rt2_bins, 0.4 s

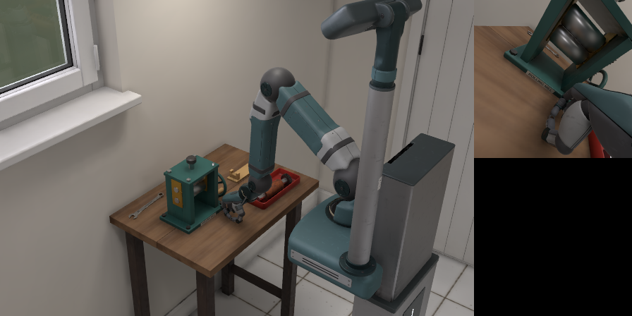R 522 -47 -2, 0 0 -100, 99 -13 0, 2, tips 18 34 106, 19 57 108, 6 44 63. Base. Camera -555 1240 1266, 54 -66 -52, -77 -64 0

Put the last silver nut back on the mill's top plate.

0 128 128 171 128 128 128 255 128 128 128 128 128 128 128 128 128 128 128 128
